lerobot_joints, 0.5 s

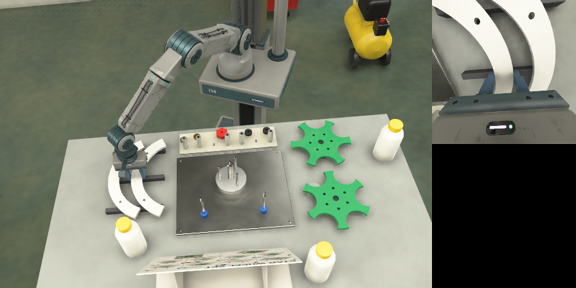R joints 7 54 -17 74 17 54 -51, 661 -184 24, 0 0 -100, 40 -92 0, 40. Torso joints 551. Base. Camera 1306 450 1259, -56 -26 -79, -34 94 -7
{"j1.pos": 7.2, "j2.pos": 54.2, "j3.pos": -17.1, "j4.pos": 74.0, "j5.pos": 17.1, "j6.pos": 54.2, "j7.pos": -50.9, "grip.pos": 36, "t1.pos": 550.7, "forward.pos": 0.0, "left.pos": 0.0, "turn_left.pos": 0.0}

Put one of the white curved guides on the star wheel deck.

{"j1.pos": 5.9, "j2.pos": 49.0, "j3.pos": -18.2, "j4.pos": 73.1, "j5.pos": 15.7, "j6.pos": 60.3, "j7.pos": -50.8, "grip.pos": 27, "t1.pos": 551.1, "forward.pos": 0.0, "left.pos": 0.0, "turn_left.pos": 0.0}
